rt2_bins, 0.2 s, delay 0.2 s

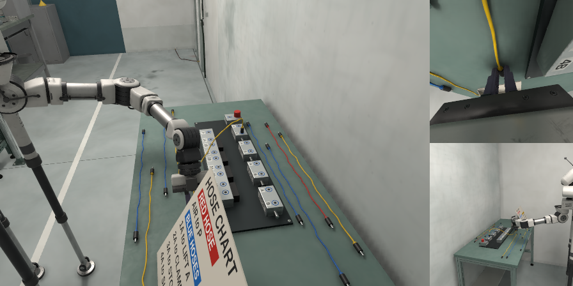R 796 -271 16, 4 -51 -86, 100 9 0, 13. Base. Camera 825 -860 648, 5 84 -55, 100 -8 -2

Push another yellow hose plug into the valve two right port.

0 130 137 166 160 127 113 254 128 128 128
